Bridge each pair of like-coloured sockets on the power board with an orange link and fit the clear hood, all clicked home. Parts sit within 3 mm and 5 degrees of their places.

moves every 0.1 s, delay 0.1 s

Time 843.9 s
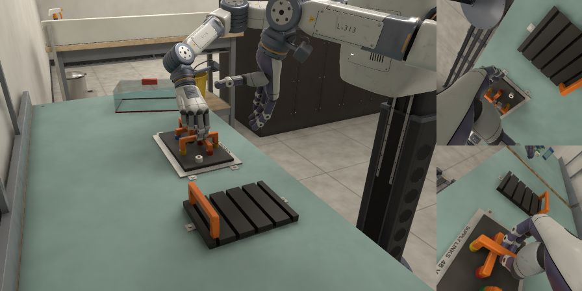C526 R489597469501600495540495408007t515535623i524557625m506558625r490543556l478542551e515527558 L512561425419559499445425464096t515527614i521379614m504378616r488378612l472383592e603525379

R499496500
R499495500
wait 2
Li500501501
Lt500497503i501504504m501503502r500509504l500501500
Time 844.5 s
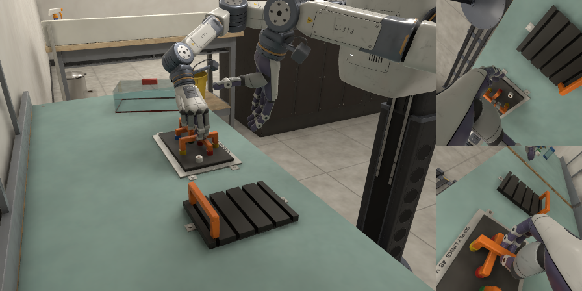C526 R489596469502600496540496408007t515536623i524557625m506558625r490543556l478542551e515526559 L511561424420559499445425464096t515527614i521379614m504378616r488378612l472383592e603525379

Lt502492506i502509507m501507505r500543504l501520512
Lt502488507i502513508m502512507r501573480l504556509
Lt502489506i502511506m502512507r502565455l506571480
Li501507503r502532456l505551453
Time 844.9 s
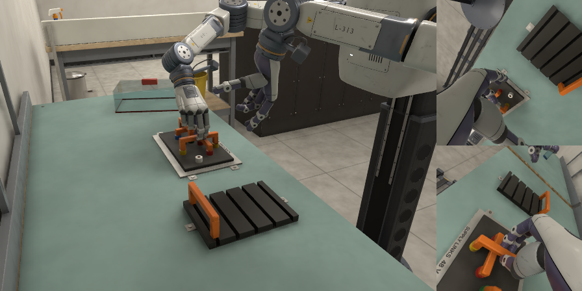C526 R489596469502600496540496408007t515536623i524557625m506558625r490543556l478542551e515526559 L511561425420559499445425464096t516518620i523389622m506388622r488442604l475427608e603525379

Lt498496502r501508475l502518462
Lr501501494l500501482
Lr500500498l501500498
R499497500t503529487i496485494m499485493 L499500500501497500500t500488501i500511500m500512500r500500497l501500497
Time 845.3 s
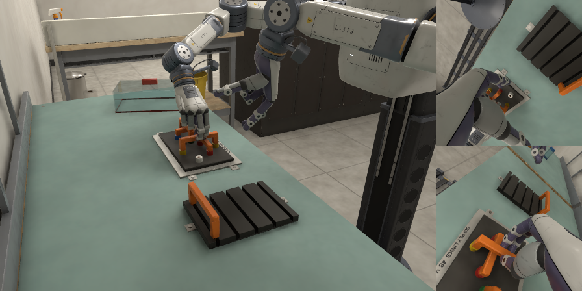C526 R489596469502600496540496408007t515536623i524557625m506558625r490543556l478542551e515526559 L511561425420559499445425464096t515512623i524396625m507393625r490460569l478461562e603525379

R499498500t501500500i500499500m500499500 L498502498502491500500t500486501
R499497500t500498500i501502500m500502500 L496505495505480499500t500487501i500510500m500512500
R499495500t500496499i501504499m500504499 L494509492508468498500i500510500m500512500
R500488500t500491499i500510499m500510499r500499502l500499501 L491511489511459498500i500512500m500512500e495501503
